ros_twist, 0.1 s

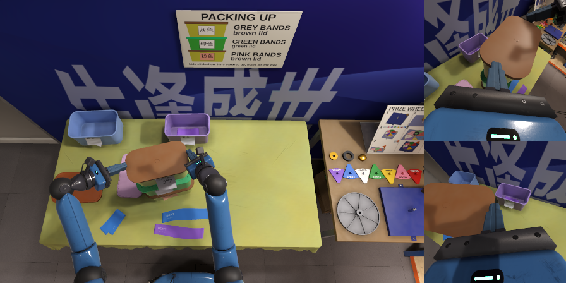R 708 -33 1198, 69 45 -57, 54 -84 0, 0. L 650 222 1198, 51 -69 -51, -80 -61 2, 0. Base. Camera 332 -127 2247, 38 1 -93, 2 -100 0

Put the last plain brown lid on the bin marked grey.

right_twist: {linear: {x: 0.002, y: -0.001, z: -0.009}, angular: {x: 0.00, y: 0.00, z: 0.00}}
right_gripper: {position: 0.000}
left_twist: {linear: {x: 0.001, y: -0.003, z: -0.020}, angular: {x: 0.00, y: 0.00, z: 0.00}}
left_gripper: {position: 0.000}
cmd_vel: {linear: {x: 0.000, y: 0.000}, angular: {z: 0.00}}
